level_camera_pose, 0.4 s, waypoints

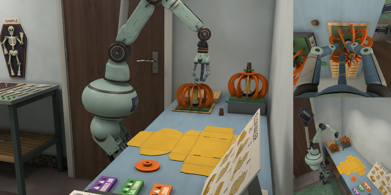R 306 337 1826, -5 100 -4, -68 -1 74, 22, tips 0 -18 147, 16 10 147, -16 10 147. Base. Camera 1307, 0 24 97, 100 1 0
R576584707495600496432499574022t500500500i500500500m500500500 B500500500

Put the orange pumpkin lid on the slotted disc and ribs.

B504493500
